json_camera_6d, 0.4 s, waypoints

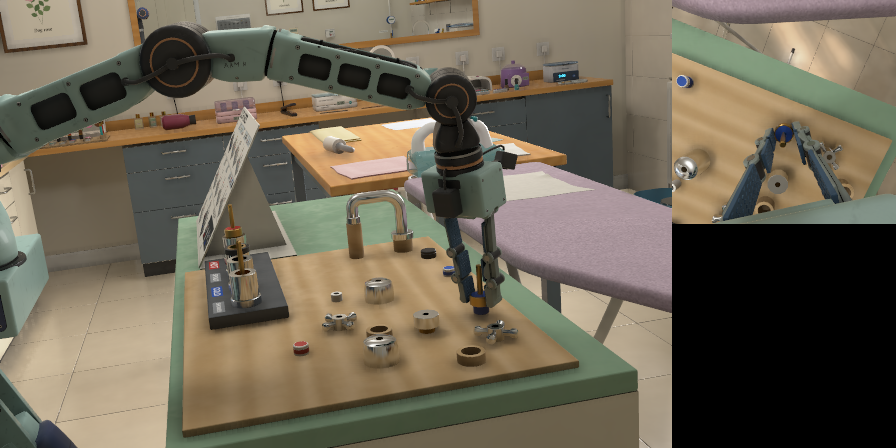R 203 91 1140, 20 92 33, 72 9 -68, 31. Base. Camera 436, -10 -96 -24
{"arm": {"position": [0.203, 0.091, 1.140], "rotation": [0.661, -0.376, 0.650, 0.724, 0.090, -0.684], "gripper": 0.031}, "base": [0.000, 0.000, 0.000]}

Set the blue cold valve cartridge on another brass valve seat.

{"arm": {"position": [0.126, 0.062, 1.169], "rotation": [0.259, -0.391, 0.883, 0.955, -0.034, -0.295], "gripper": 0.021}, "base": [0.000, 0.000, 0.000]}
